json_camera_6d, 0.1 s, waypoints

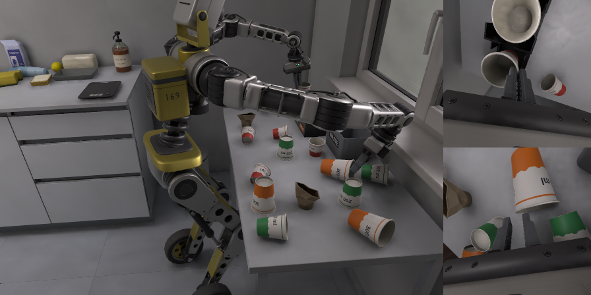R 435 65 1053, -40 77 50, 61 -19 77, 20. L 350 -285 1489, 20 83 52, -97 22 1, 4. Base. Camera 1431, -4 -86 -51
{"right": {"position": [0.435, 0.065, 1.053], "rotation": [-0.687, -0.612, 0.392, 0.607, -0.188, 0.772], "gripper": 0.020}, "left": {"position": [0.350, -0.285, 1.489], "rotation": [0.109, 0.508, -0.854, -0.974, 0.225, 0.010], "gripper": 0.004}, "base": [0.000, 0.000, 0.000]}

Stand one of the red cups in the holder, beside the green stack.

{"right": {"position": [0.426, 0.082, 1.063], "rotation": [-0.691, -0.610, 0.387, 0.602, -0.191, 0.775], "gripper": 0.020}, "left": {"position": [0.351, -0.250, 1.510], "rotation": [0.122, 0.506, -0.854, -0.978, 0.208, -0.016], "gripper": 0.000}, "base": [0.001, 0.000, 0.001]}
